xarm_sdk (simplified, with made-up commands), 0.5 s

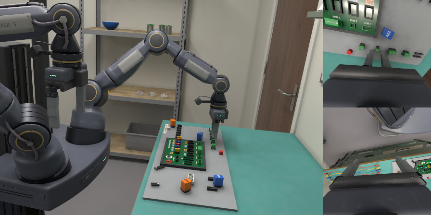R 219 -261 282, 0 0 -100, 0 100 0, 110. L 570 323 56, 0 0 -100, -19 98 0, 21. Base. Camera 571 -862 526, -19 93 -30, 97 22 7
right.set_servo_cartesian([219.3, -260.6, 282.3, -180.0, -0.1, 180.0])
right.set_gripper_position(850)
left.set_servo_cartesian([569.8, 323.3, 55.6, 180.0, -0.2, -169.0])
left.set_gripper_position(163)
base.move(0.0, 0.0, 0.0)

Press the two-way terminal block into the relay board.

right.set_servo_cartesian([219.2, -260.6, 282.2, -179.9, 0.0, 180.0])
left.set_servo_cartesian([569.9, 324.3, 37.3, 180.0, -0.2, -173.5])
base.move(-0.1, 0.0, 0.0)
